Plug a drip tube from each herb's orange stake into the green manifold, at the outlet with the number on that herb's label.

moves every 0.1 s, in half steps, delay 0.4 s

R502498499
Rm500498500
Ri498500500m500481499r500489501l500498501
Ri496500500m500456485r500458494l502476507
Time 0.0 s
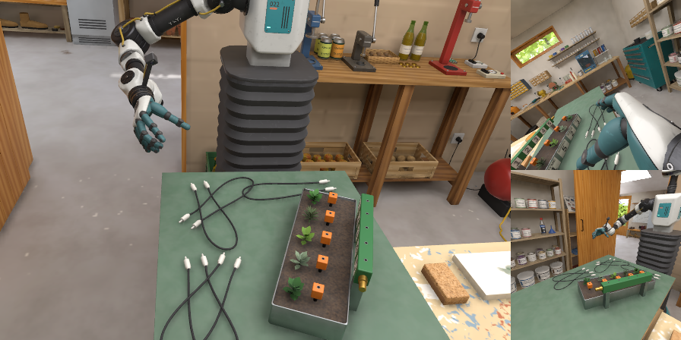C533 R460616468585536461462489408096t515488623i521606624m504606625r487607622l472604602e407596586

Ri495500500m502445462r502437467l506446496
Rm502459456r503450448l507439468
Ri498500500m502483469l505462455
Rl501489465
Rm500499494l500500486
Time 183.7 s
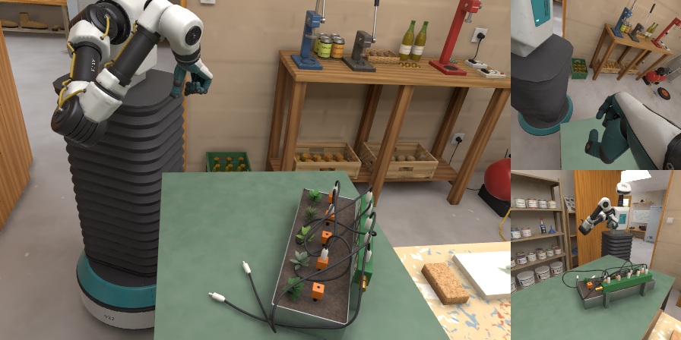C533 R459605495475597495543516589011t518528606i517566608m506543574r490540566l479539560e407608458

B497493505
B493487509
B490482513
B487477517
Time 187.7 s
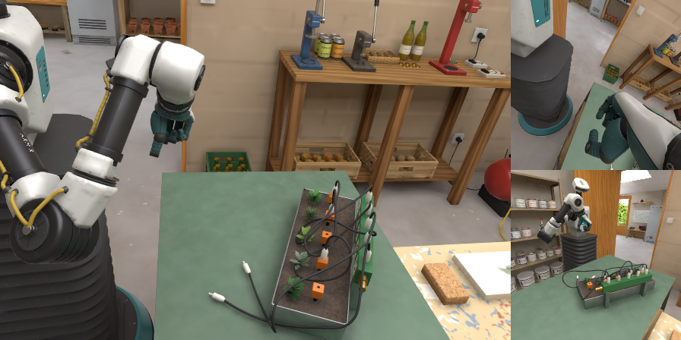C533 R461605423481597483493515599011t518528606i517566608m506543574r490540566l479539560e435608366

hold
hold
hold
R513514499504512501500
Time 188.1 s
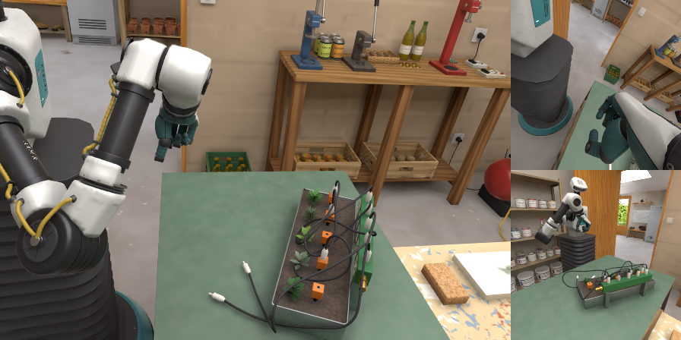C533 R462605421481597483492516598011t518528606i517566608m506543574r490540566l479539560e437608364

R529534500506526502500
R549556495508540502500
R561568491508548500500
R570574487506552500500
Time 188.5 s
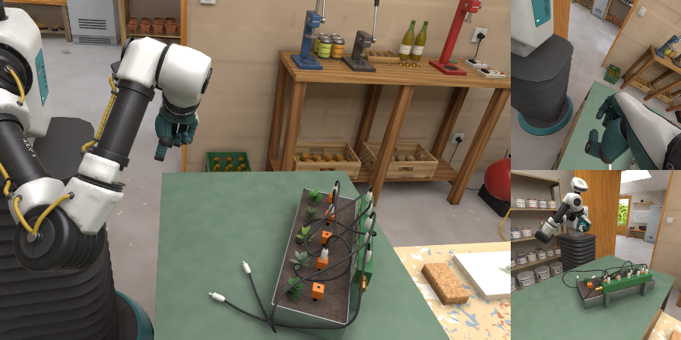C533 R462605421481597483492515598011t518528606i517566608m506543574r490540566l479539560e436607363

R573574486506552502500
R572576489507552504500
R571578491507554504500
R569580491507552504500
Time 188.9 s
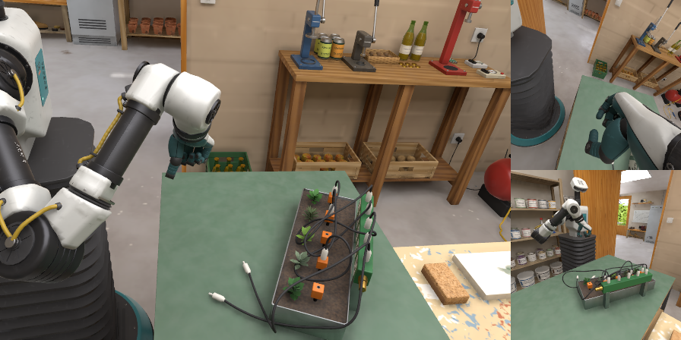C533 R473617420476597495520510597011t518528606i517566608m506543574r490540566l479539560e427609357

R568580488509550505500
R568580486510550503500
R567578486508552500500
R567574486509554498500
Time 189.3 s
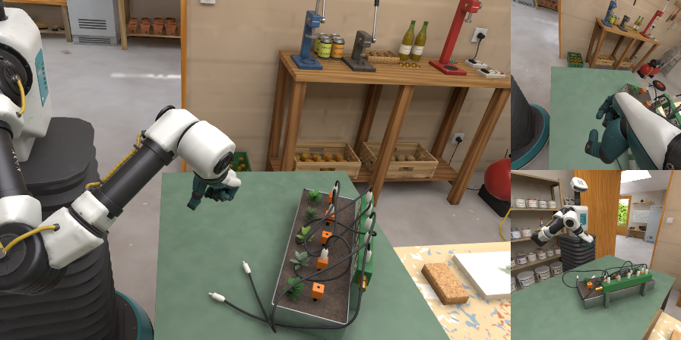C533 R487633418473596509553507585011t518528606i517566608m506543574r490540566l479539560e423618360

R562570487509554496500
R549566489509544496500
R533564493507532498500
R517554499502518499500
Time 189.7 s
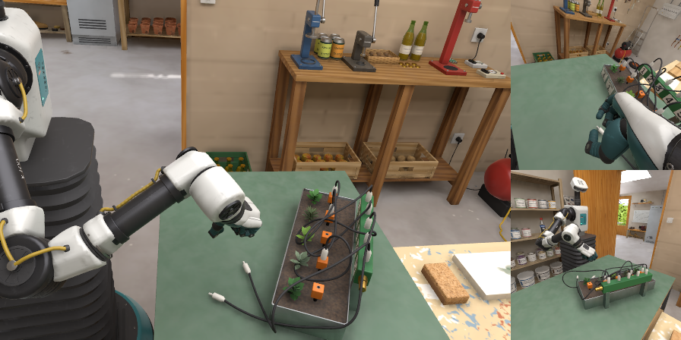C533 R501649415476594524578504562011t518528606i517566608m506543574r490540566l479539560e421628366

R506542502501508498500
R499520502
hold
R499496502
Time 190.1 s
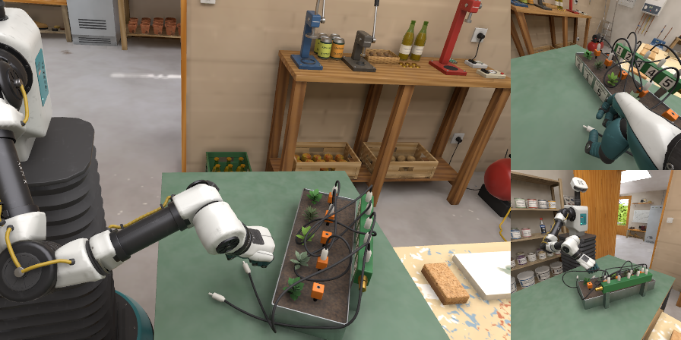C533 R510663413485593535592501539011t518528606i517566608m506543574r490540566l479539560e418635372

hold
hold
R499510502
R501524502500502500500
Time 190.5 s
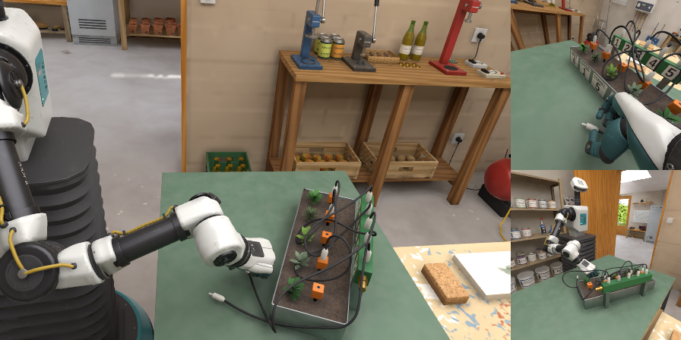C533 R511667413486593535593500537011t518528606i517566608m506543574r490540566l479539560e417636373

R501528502
R499520504
R498512501
R496508501
R498506501
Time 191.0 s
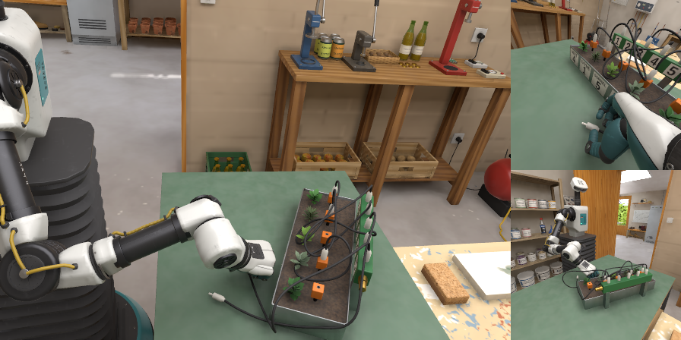C533 R511669413486593535593500537011t518528606i517566608m506543574r490540566l479539560e417637375

R498504501
hold
hold
Rt500504500i501495500
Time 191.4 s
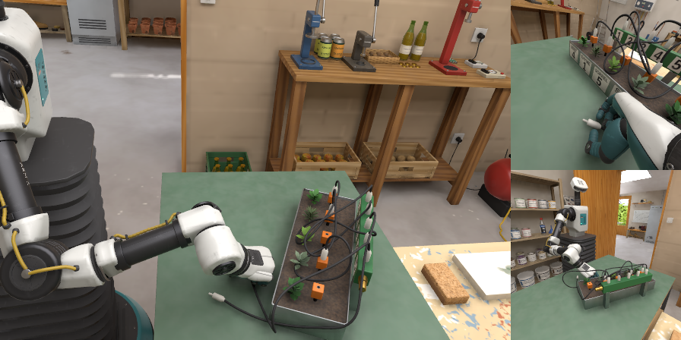C533 R511673413486593535593500537011t518528606i517566608m506543574r490540566l479539560e416639376

hold
Ri501495500
Rt499502500i500495500
Ri500495500
Rt500502500i500495500
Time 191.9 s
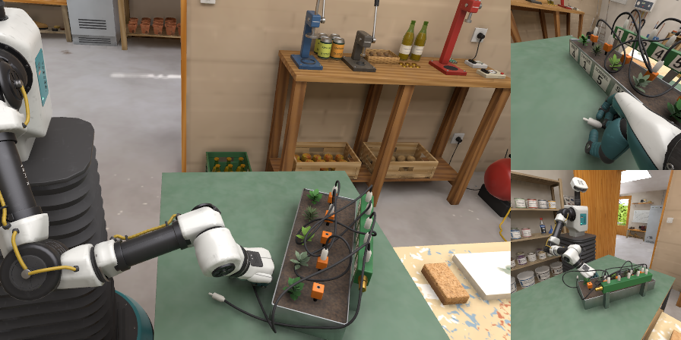C533 R511674413486593535593500537008t518530606i518564608m506543574r490540566l479539560e416639376

Rt500499500i500499500
Rt501507496i501493495m500500499r500501499l500501499
Rt502516491i503485490m500500497r500500497l501500497
Rt503521487i505481486l501500497
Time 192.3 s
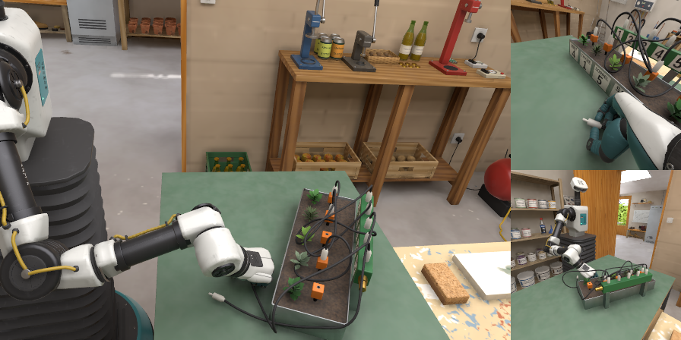C533 R511674413486593535593500536003t517533606i518558608m506543574r490540566l479539560e416639376

Rt502516492i503485491m500500497r500500497l501501497
Rt501513494i502488494m500500497r500500497l501501497
Rt501509496i502491496m500500497
Rm500500497r500500497l500500498
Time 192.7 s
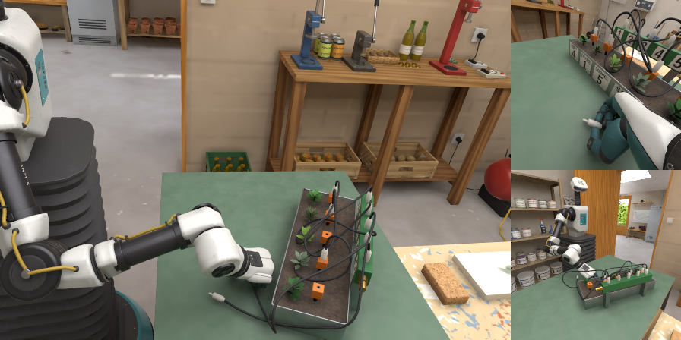C533 R511674413486593535593500537000t518534605i519556607m506543572r490540565l479539558e416639376

Rm500500497l500500498
hold
Rm501500497r500501498l500501498
hold
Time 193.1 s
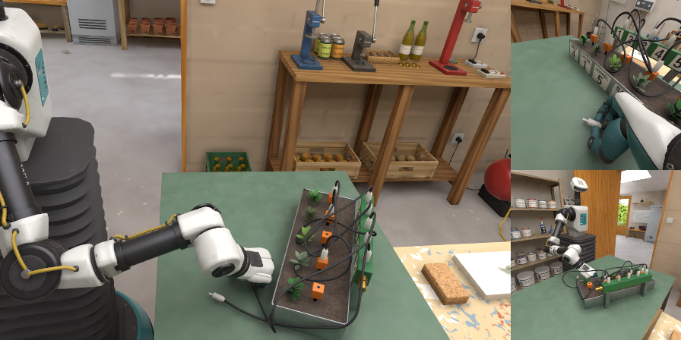C533 R511674413486593535593500536000t518535606i519557607m506543569r490540561l479540555e416639376

R499490502
R499476502m500501499r500501499l500501499
R501454504497498497500
R502434507494496492500
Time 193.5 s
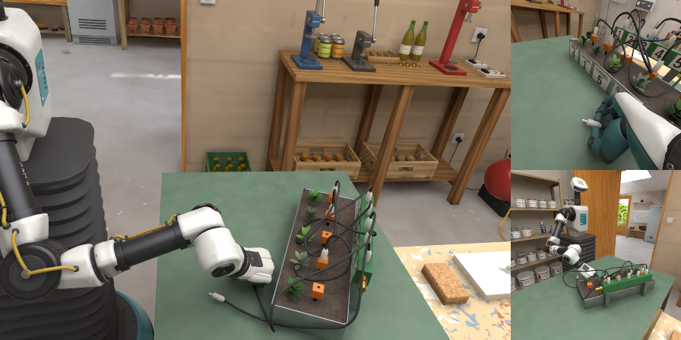C533 R511674413486593535593500536000t518535606i520557607m507543565r490541558l479541552e416639376

R502428513486490483500m500501499r499501499
R503434520478482475500
R505448524472476467500
R509462526469476464500
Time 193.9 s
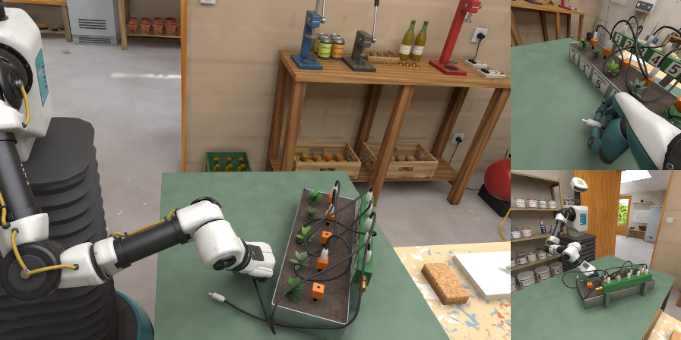C533 R512667414488594533593499538001t518535606i520557607m507544563r490542557l478542551e417637375

R516470523469476464500
R521470521469476464500
R530466517469474462500
R537458517471474463500
